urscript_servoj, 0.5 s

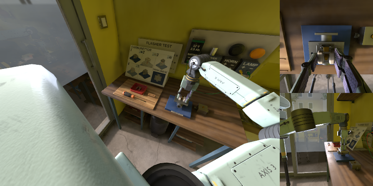R joints 34 101 -83 98 -78 95 49, 721 141 903, 0 0 -100, 28 -96 0, 40. Torso joints 618. Base. Camera 216 56 1352, 53 50 -69, 69 -73 0
servoj([0.5938, 1.7633, -1.4525, 1.7032, -1.3612, 1.6587, 0.8478])
rq_move(169)
set_torso([0.618])
set_base([0.000, 0.000, 0.0000])

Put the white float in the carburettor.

servoj([0.5940, 1.7625, -1.4530, 1.7037, -1.3615, 1.6584, 0.8478])
rq_move(146)
set_base([0.000, 0.000, 0.0002])
